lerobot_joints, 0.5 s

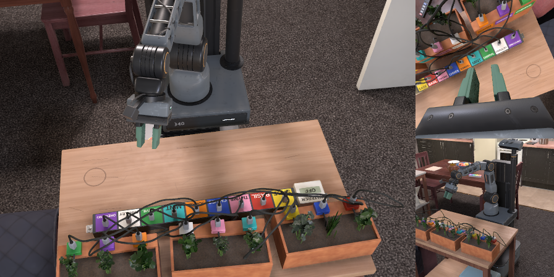R joints 16 0 98 1 49 -3, 519 -130 1020, 53 -14 -83, -24 -97 0, 24. Torso joints 307. Base. Camera 1196 -68 1886, -61 7 -79, 11 99 0
{"j1.pos": 16.2, "j2.pos": -0.2, "j3.pos": 97.6, "j4.pos": 1.2, "j5.pos": 49.2, "j6.pos": -2.6, "grip.pos": 26, "t1.pos": 306.9, "forward.pos": 0.0, "left.pos": 0.0, "turn_left.pos": 0.0}

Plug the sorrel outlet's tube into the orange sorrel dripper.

{"j1.pos": 16.2, "j2.pos": -1.3, "j3.pos": 98.5, "j4.pos": 1.2, "j5.pos": 49.5, "j6.pos": -2.6, "grip.pos": 26, "t1.pos": 306.9, "forward.pos": 0.0, "left.pos": 0.0, "turn_left.pos": 0.0}
